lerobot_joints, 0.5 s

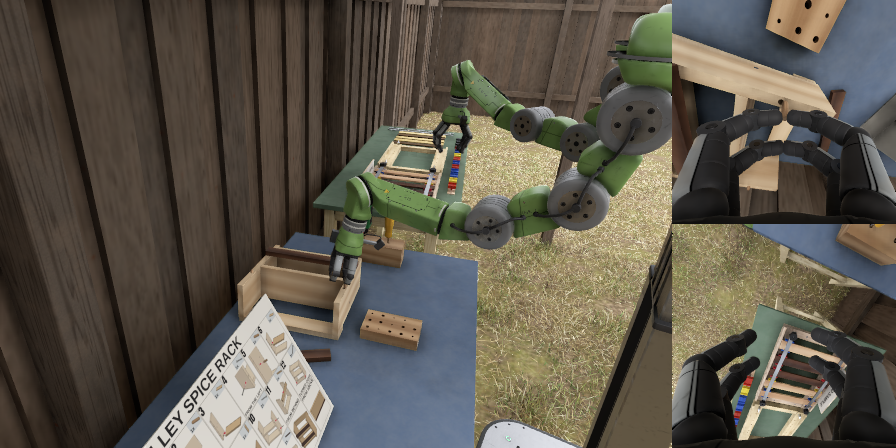R joints 27 27 54 36 120 149 56, 576 -448 344, 6 -1 -100, 80 59 4, 60, tips 19 -38 146, 18 38 147, -18 38 146, -18 -38 147. L joints 0 17 30 50 23 -107 -24, 626 242 142, 15 18 -97, -55 83 7, 3, tips 19 9 131, 18 -9 131, -18 -7 130, -18 6 129. Torso joints 829. Base. Camera 130 1119 790, 45 -78 -43, -86 -51 3
{"right_j1.pos": 27.2, "right_j2.pos": 27.1, "right_j3.pos": 53.6, "right_j4.pos": 35.6, "right_j5.pos": 120.2, "right_j6.pos": 148.6, "right_j7.pos": 56.0, "right_grip.pos": 48, "right_thumb_x.pos": 18.7, "right_thumb_y.pos": -37.8, "right_thumb_z.pos": 146.2, "right_index_x.pos": 18.4, "right_index_y.pos": 38.3, "right_index_z.pos": 146.7, "right_middle_x.pos": -18.4, "right_middle_y.pos": 38.2, "right_middle_z.pos": 146.3, "right_ring_x.pos": -18.4, "right_ring_y.pos": -38.3, "right_ring_z.pos": 146.6, "left_j1.pos": 0.0, "left_j2.pos": 17.2, "left_j3.pos": 29.8, "left_j4.pos": 50.0, "left_j5.pos": 23.4, "left_j6.pos": -106.5, "left_j7.pos": -23.6, "left_grip.pos": 2, "left_thumb_x.pos": 18.7, "left_thumb_y.pos": 9.5, "left_thumb_z.pos": 130.7, "left_index_x.pos": 18.4, "left_index_y.pos": -9.1, "left_index_z.pos": 130.8, "left_middle_x.pos": -18.4, "left_middle_y.pos": -6.6, "left_middle_z.pos": 129.6, "left_ring_x.pos": -18.4, "left_ring_y.pos": 5.8, "left_ring_z.pos": 129.4, "t1.pos": 829.0, "forward.pos": 0.0, "left.pos": 0.0, "turn_left.pos": 0.0}

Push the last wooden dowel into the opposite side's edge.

{"right_j1.pos": 27.2, "right_j2.pos": 27.1, "right_j3.pos": 53.6, "right_j4.pos": 35.6, "right_j5.pos": 120.2, "right_j6.pos": 148.6, "right_j7.pos": 56.0, "right_grip.pos": 48, "right_thumb_x.pos": 18.6, "right_thumb_y.pos": -37.8, "right_thumb_z.pos": 146.3, "right_index_x.pos": 18.4, "right_index_y.pos": 38.2, "right_index_z.pos": 146.8, "right_middle_x.pos": -18.4, "right_middle_y.pos": 37.9, "right_middle_z.pos": 146.3, "right_ring_x.pos": -18.4, "right_ring_y.pos": -38.5, "right_ring_z.pos": 146.7, "left_j1.pos": -0.1, "left_j2.pos": 17.3, "left_j3.pos": 29.5, "left_j4.pos": 49.8, "left_j5.pos": 23.1, "left_j6.pos": -105.9, "left_j7.pos": -23.7, "left_grip.pos": 0, "left_thumb_x.pos": 18.7, "left_thumb_y.pos": 6.3, "left_thumb_z.pos": 128.6, "left_index_x.pos": 18.4, "left_index_y.pos": -3.2, "left_index_z.pos": 127.8, "left_middle_x.pos": -18.4, "left_middle_y.pos": -3.4, "left_middle_z.pos": 128.2, "left_ring_x.pos": -18.4, "left_ring_y.pos": 1.7, "left_ring_z.pos": 127.1, "t1.pos": 829.0, "forward.pos": 0.0, "left.pos": 0.0, "turn_left.pos": 0.0}
